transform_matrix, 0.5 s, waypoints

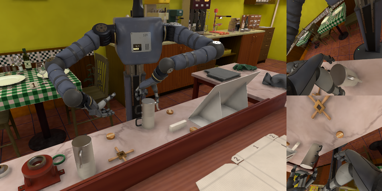R 419 -221 184, -54 84 0, -19 -13 -97, 95, tips 15 -8 124, 21 102 125, 4 102 125, -13 102 121, -28 100 105. L 384 -32 171, 3 0 -100, 64 77 2, 94, tips 15 9 124, 24 -101 125, 6 -100 125, -10 -43 60, -22 -41 54. Base. Camera 1258 -274 611, -88 22 -42, 25 97 -1
right matrix: 0.820 -0.192 -0.539 0.419 0.523 -0.129 0.842 -0.221 -0.232 -0.973 -0.005 0.184; gripper: 0.095; thumb: 0.015 -0.008 0.124; index: 0.021 0.102 0.125; middle: 0.004 0.102 0.125; ring: -0.013 0.102 0.121; little: -0.028 0.100 0.105
left matrix: -0.769 0.639 0.028 0.384 0.639 0.769 0.004 -0.032 -0.019 0.021 -1.000 0.171; gripper: 0.094; thumb: 0.015 0.009 0.124; index: 0.024 -0.101 0.125; middle: 0.006 -0.100 0.125; ring: -0.010 -0.043 0.060; little: -0.022 -0.041 0.054
base: 0.000 0.000 0.000

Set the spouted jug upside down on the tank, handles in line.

right thumb: 0.016 -0.008 0.124; middle: 0.005 0.102 0.125; ring: -0.013 0.101 0.121; little: -0.028 0.101 0.104
left matrix: -0.769 0.639 0.026 0.329 0.639 0.769 0.005 -0.017 -0.017 0.021 -1.000 0.224; thumb: 0.015 0.009 0.125; middle: 0.006 -0.102 0.126; ring: -0.010 -0.040 0.066; little: -0.021 -0.039 0.059
